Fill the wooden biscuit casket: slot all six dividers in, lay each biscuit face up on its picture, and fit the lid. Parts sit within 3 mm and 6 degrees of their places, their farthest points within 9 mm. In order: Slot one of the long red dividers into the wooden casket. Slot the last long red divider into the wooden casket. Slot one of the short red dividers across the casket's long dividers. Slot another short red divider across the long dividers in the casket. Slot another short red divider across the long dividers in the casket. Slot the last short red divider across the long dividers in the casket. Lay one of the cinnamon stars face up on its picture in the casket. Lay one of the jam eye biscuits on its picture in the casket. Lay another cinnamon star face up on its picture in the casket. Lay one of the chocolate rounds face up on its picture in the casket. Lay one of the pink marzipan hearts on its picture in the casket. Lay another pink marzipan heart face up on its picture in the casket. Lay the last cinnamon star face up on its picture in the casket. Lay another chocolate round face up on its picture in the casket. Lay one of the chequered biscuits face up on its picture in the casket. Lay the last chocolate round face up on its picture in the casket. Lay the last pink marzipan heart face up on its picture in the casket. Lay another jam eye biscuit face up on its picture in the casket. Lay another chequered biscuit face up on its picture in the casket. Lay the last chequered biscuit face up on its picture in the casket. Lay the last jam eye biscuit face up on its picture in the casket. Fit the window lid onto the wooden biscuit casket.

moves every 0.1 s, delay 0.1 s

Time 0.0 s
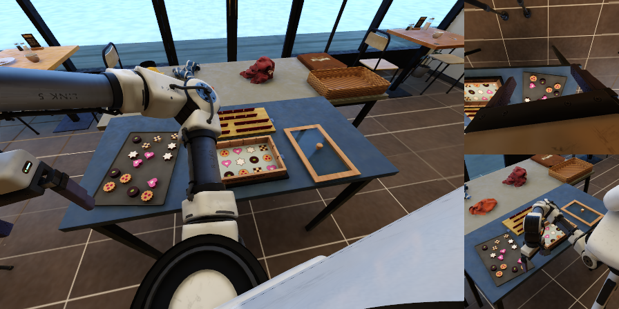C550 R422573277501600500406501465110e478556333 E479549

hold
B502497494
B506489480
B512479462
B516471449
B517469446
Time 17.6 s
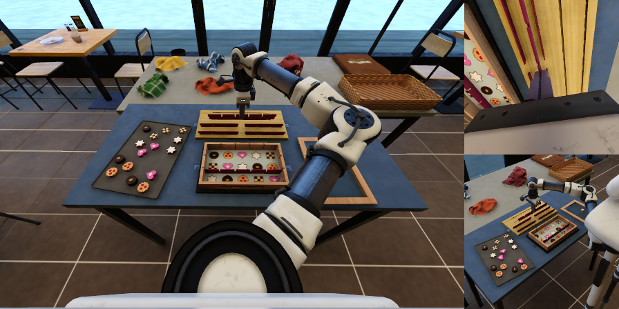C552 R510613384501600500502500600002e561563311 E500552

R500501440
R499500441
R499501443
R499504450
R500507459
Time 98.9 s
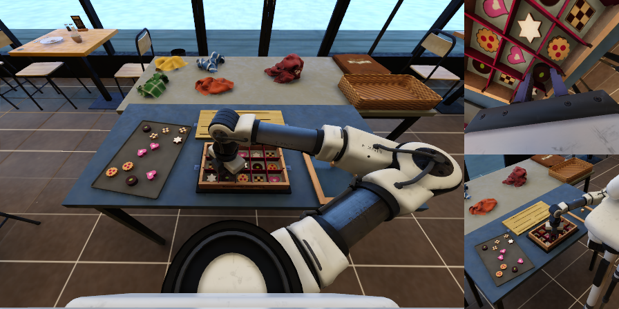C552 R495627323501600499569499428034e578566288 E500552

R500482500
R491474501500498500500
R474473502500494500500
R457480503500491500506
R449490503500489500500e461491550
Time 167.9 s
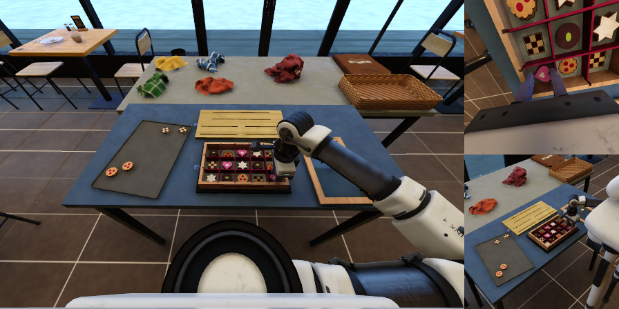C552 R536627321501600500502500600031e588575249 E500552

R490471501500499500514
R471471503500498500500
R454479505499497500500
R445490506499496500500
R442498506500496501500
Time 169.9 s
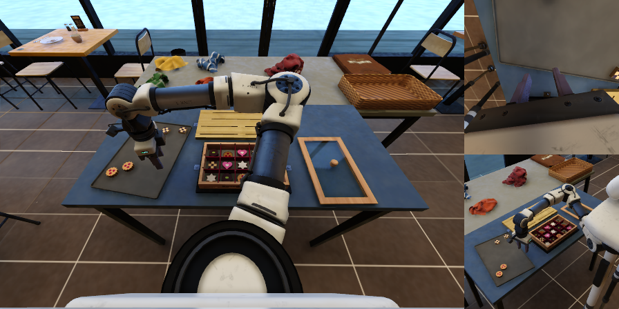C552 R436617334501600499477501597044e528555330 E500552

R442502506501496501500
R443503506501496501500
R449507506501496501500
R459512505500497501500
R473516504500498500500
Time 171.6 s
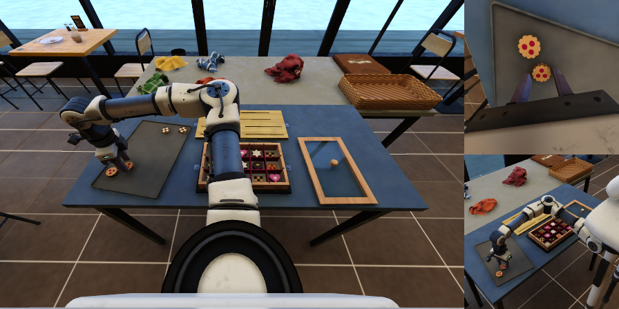C552 R403628338501600499470501595044e492563337 E500552

hold
R500500500
R500500500500500500497
hold
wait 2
R500500500500500500497
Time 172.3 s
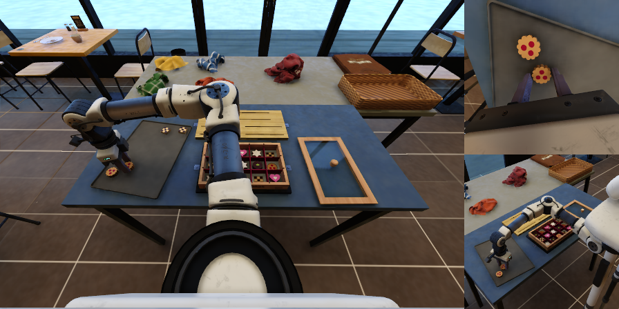C552 R403629338501600499470501595041e492563337 E500552

hold
R500500500500500500497
hold
R500500500500500500497
hold
R500500500500500500497
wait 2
R500487500
R502474501
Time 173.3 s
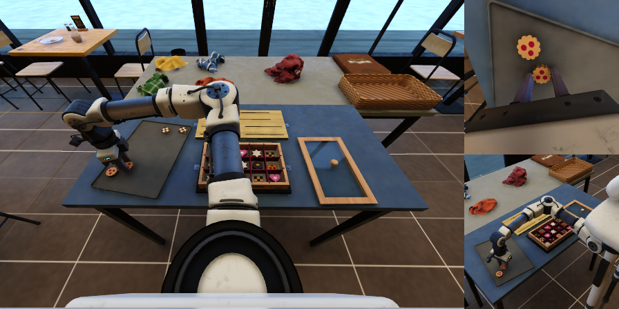C552 R403628338501600499470501595036e492562337 E500552

R512464502500498500500
R526464504500496500497e527486498
R541473506500494500500
R550486508500493500500
R555497509500493500500
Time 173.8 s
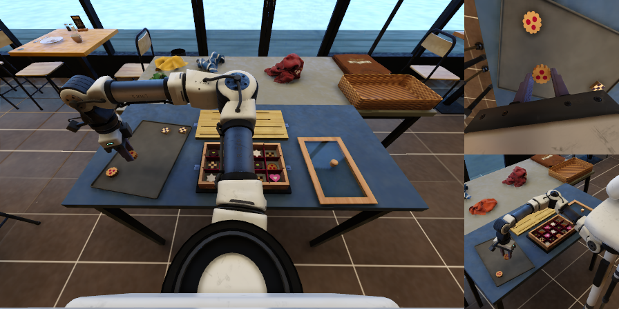C552 R415614340500600500464500593036e502557336 E500552

R556500509500493500500
R556501508500492500500
R556500508500492499500
R556500509499492499500
R556500509499492499500
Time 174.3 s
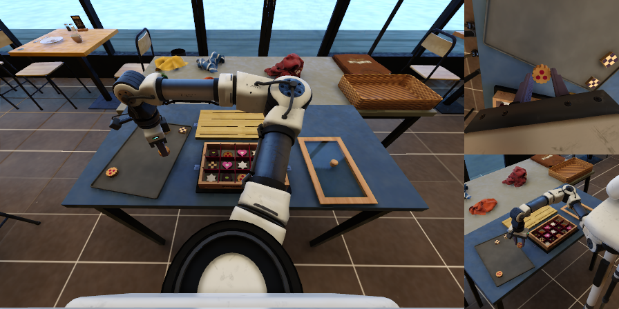C552 R443614343500600500452500588036e529557330 E500552

R556500509500492500500
R556500508500493500500
R556500509500493499500
R556501509500492499500
R556501509500492499500e539513469
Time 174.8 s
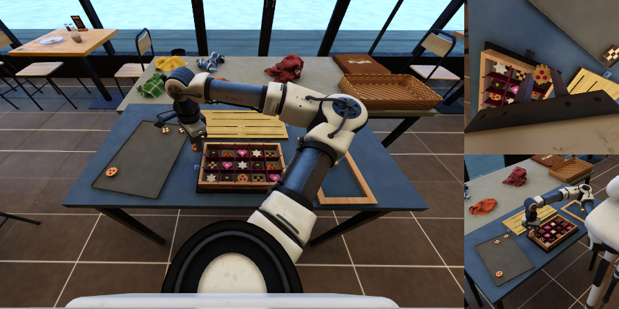C552 R474614348500600500439500579036e557561314 E500552

R554502508500493500500e534512469
R547504507500494500500e526509473
R538507506500495499500e520508478
R523510503
R510511501500498500500
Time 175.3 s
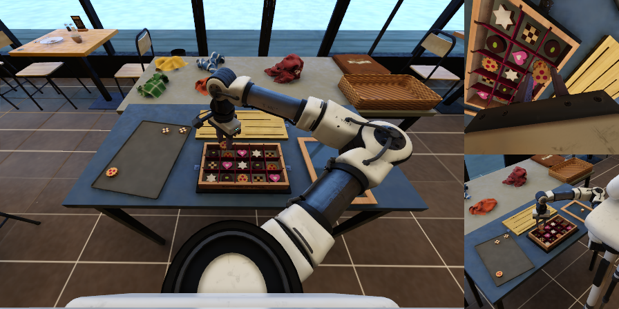C552 R495617350500600500432500573036e570567301 E500552

R502508500500499500500
hold
hold
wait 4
R500507500
R499514500
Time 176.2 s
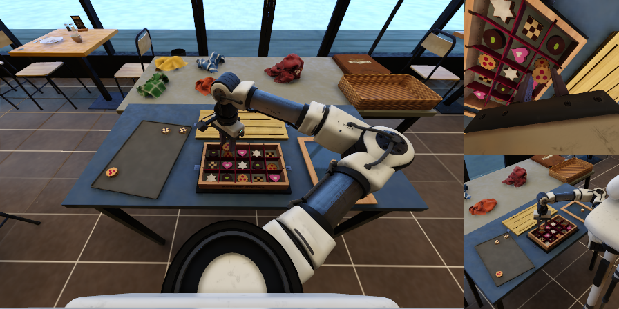C552 R496619350500600500431500572036e570568301 E500552

R499517500
R500515500
R500513500
R500511500
R500510500
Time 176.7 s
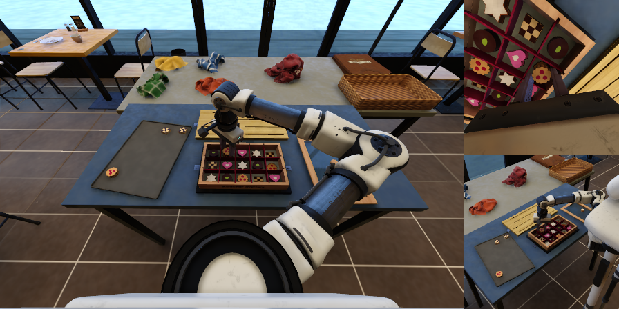C552 R495625351500600500431500572036e571572302 E500552

hold
hold
hold
R500500500500500500503
hold
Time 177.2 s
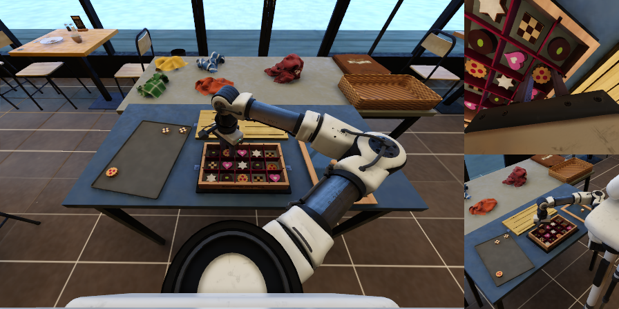C552 R495627350500600500431500572036e571572301 E500552

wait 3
R500500500
hold
hold
R500500500500500500497
hold
R500492500
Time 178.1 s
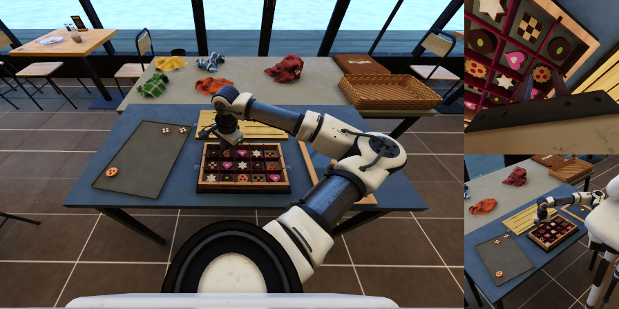C552 R496627351500600500431500572037e571572301 E500552

R500479500
R490470505500499500504
R473471514500496500500
R456480521499493500500
R448491525499492500500
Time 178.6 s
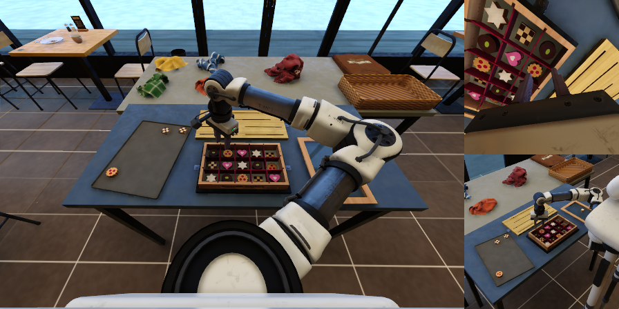C552 R489617354500600500429500570038e567567305 E500552

R446499526500492500500
R446502527501492500500
R446503527501492500500
R445503527501492500500
R445503526501492500500
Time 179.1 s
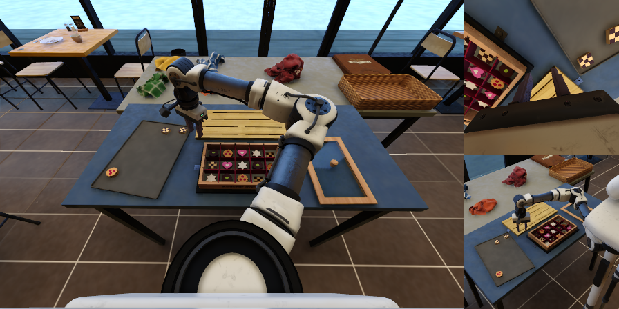C552 R459616369500600499419501558038e538565328 E500552

R446503526500492500500
R446503527500492500500
R447504527501492500500
R452508524501493501500
R461514520501494501500
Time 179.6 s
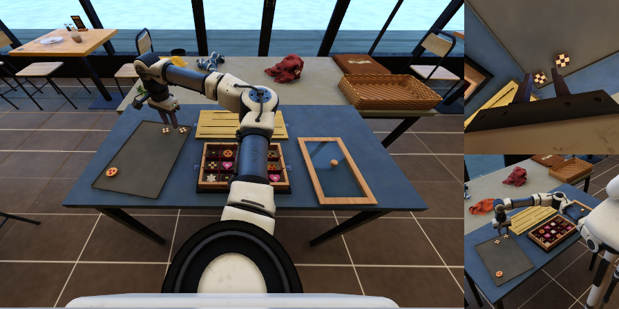C552 R435617381501600499412501547038e515566336 E500552

R475517514501496500500
R488517507501498500500
R497513502
hold
hold
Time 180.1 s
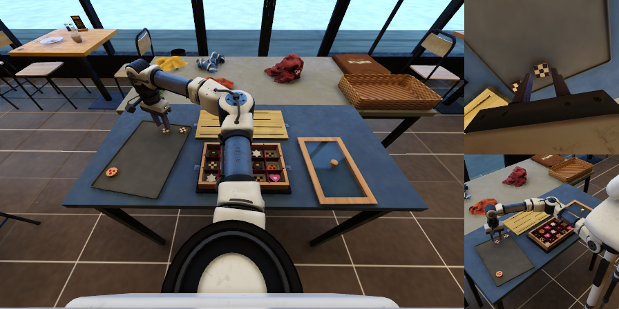C552 R426624386500600499410500543038e501570338 E500552

hold
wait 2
R500507501
R501513501
R501515501
R500510501
